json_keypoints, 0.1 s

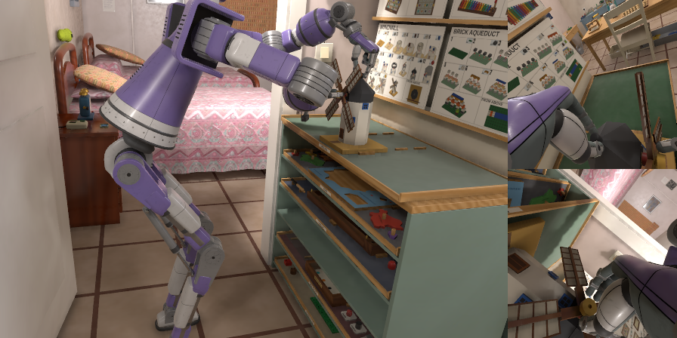R 529 -61 1002, 100 -1 1, 1 99 -11, 32, tips 15 24 125, 24 70 125, 6 70 125, -10 40 66. L 617 -65 1072, 0 0 -100, -63 78 0, 4, tips 15 -31 124, 16 -57 126, 7 -45 62, -10 -43 56. Base. Camera -168 -1327 1235, 29 89 -35, 96 -29 5
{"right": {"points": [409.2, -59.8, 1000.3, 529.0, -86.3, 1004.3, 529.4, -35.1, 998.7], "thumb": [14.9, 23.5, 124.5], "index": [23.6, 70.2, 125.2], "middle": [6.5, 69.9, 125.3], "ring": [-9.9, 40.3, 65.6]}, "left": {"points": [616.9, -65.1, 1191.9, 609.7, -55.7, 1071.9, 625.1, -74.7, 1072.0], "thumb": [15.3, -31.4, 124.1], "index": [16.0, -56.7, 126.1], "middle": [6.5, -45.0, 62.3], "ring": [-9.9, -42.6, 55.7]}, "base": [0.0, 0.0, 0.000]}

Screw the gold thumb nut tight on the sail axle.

{"right": {"points": [411.2, -60.5, 1001.2, 530.8, -87.7, 1005.7, 531.5, -36.5, 997.1], "thumb": [14.6, 23.2, 124.6], "index": [23.6, 70.0, 125.2], "middle": [6.5, 69.2, 125.2], "ring": [-9.9, 40.5, 64.9]}, "left": {"points": [617.1, -64.7, 1189.4, 611.0, -57.0, 1069.3, 623.6, -72.5, 1069.4], "thumb": [16.2, -42.6, 121.0], "index": [18.0, -44.3, 122.0], "middle": [6.5, -44.4, 62.8], "ring": [-9.9, -42.6, 55.6]}, "base": [0.2, -0.2, 0.000]}
